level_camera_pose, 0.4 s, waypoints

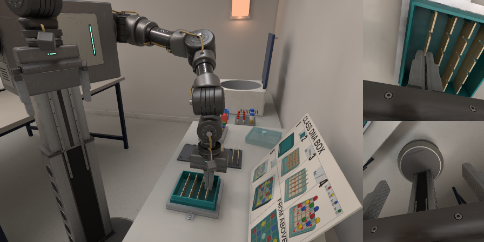R -276 149 471, 0 100 0, -70 0 -71, 110. L 76 476 575, 0 100 0, -96 0 28, 1. Base. Camera 1391, -1 39 92, 100 3 0
R431537368500600500430500429110 L519619394500600500404500528001 B500500500

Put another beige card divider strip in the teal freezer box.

L519622394500600500404500527000
